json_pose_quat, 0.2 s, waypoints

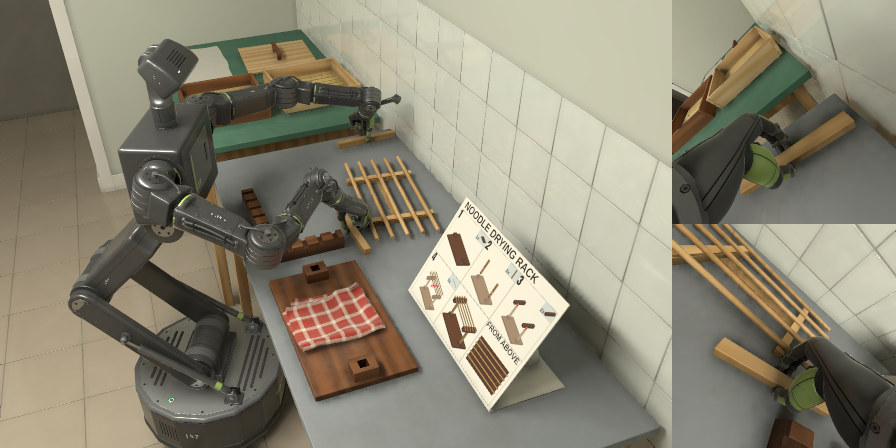R 520 33 19, 0 0 -100, 91 42 0, 18, tips 15 29 124, 24 61 126, 6 62 125, -10 40 62, -21 39 56. L 519 596 23, 1 -1 -100, 42 -91 1, 18, tips 16 -29 124, 24 -62 125, 6 -62 125, -10 -40 61, -21 -40 55. Base. Camera 666 -1524 1166, -10 80 -59, 99 10 -3
{"right": {"position": [0.520, 0.033, 0.019], "rotation": [0.001, 0.537, 0.844, -0.001], "gripper": 0.018, "thumb": [0.015, 0.029, 0.124], "index": [0.024, 0.061, 0.126], "middle": [0.006, 0.062, 0.125], "ring": [-0.010, 0.040, 0.062], "little": [-0.021, 0.039, 0.056]}, "left": {"position": [0.519, 0.596, 0.023], "rotation": [0.004, 0.977, 0.214, 0.004], "gripper": 0.018, "thumb": [0.016, -0.029, 0.124], "index": [0.024, -0.062, 0.125], "middle": [0.006, -0.062, 0.125], "ring": [-0.010, -0.040, 0.061], "little": [-0.021, -0.040, 0.055]}, "base": [0.000, 0.000, 0.000]}

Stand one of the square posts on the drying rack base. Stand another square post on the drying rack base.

{"right": {"position": [0.520, 0.033, 0.030], "gripper": 0.003, "thumb": [0.016, 0.042, 0.121], "index": [0.023, 0.054, 0.124], "middle": [0.006, 0.058, 0.123], "ring": [-0.010, 0.040, 0.059], "little": [-0.021, 0.039, 0.054]}, "left": {"position": [0.519, 0.596, 0.035], "gripper": 0.003, "thumb": [0.016, -0.041, 0.121], "index": [0.022, -0.056, 0.124], "middle": [0.005, -0.055, 0.123], "ring": [-0.010, -0.040, 0.058], "little": [-0.021, -0.040, 0.053]}}
